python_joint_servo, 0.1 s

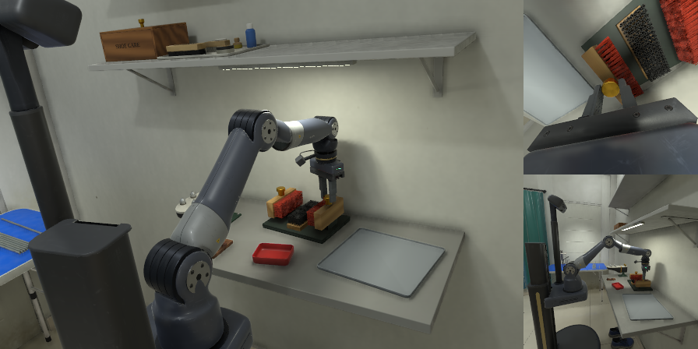R joints 16 58 42 0 81 -160, 653 -175 120, 0 0 -100, 60 80 0, 31. Torso joints 494. Base. Camera -600 -501 697, 86 37 -35, 36 -93 -11
arm.servo_j([0.286, 1.006, 0.729, -0.001, 1.409, -2.789])
arm.gripper.move(0.031)
torso.move(0.494)
base.move(0.000, 0.000, 0.000)

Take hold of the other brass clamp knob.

arm.servo_j([0.285, 1.007, 0.727, 0.001, 1.411, -2.317])
arm.gripper.move(0.000)
